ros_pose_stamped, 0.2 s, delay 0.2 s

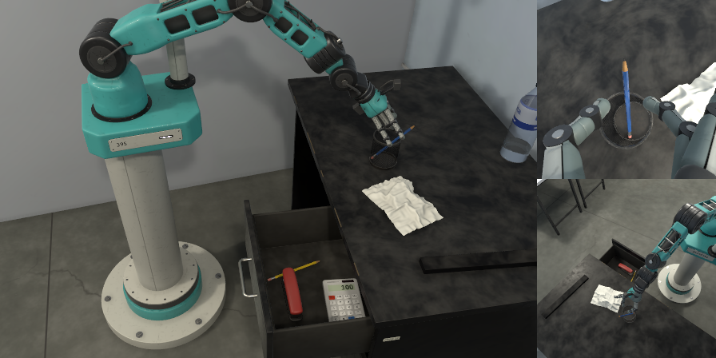R 237 720 862, 14 70 -70, 94 -32 -13, 32, tips 0 -24 122, 19 84 110, 0 23 123, -19 86 109. Camera 1241 68 1668, -72 21 -67, 27 96 0
pose: {position: {x: 0.2374, y: 0.7198, z: 0.8618}, orientation: {x: -0.764, y: -0.517, z: -0.275, w: 0.270}}
gripper: {position: 0.0322}
thumb: {thumb_x: 0.0000, thumb_y: -0.0240, thumb_z: 0.1217}
index: {index_x: 0.0193, index_y: 0.0841, index_z: 0.1104}
middle: {middle_x: 0.0000, middle_y: 0.0229, middle_z: 0.1230}
ring: {ring_x: -0.0193, ring_y: 0.0861, ring_z: 0.1086}

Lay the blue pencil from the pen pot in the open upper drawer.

pose: {position: {x: 0.2410, y: 0.7389, z: 0.8451}, orientation: {x: -0.764, y: -0.517, z: -0.276, w: 0.270}}
gripper: {position: 0.0250}
thumb: {thumb_x: 0.0000, thumb_y: -0.0209, thumb_z: 0.1207}
index: {index_x: 0.0193, index_y: 0.0830, index_z: 0.1104}
middle: {middle_x: 0.0000, middle_y: 0.0189, middle_z: 0.1220}
ring: {ring_x: -0.0193, ring_y: 0.0841, ring_z: 0.1106}
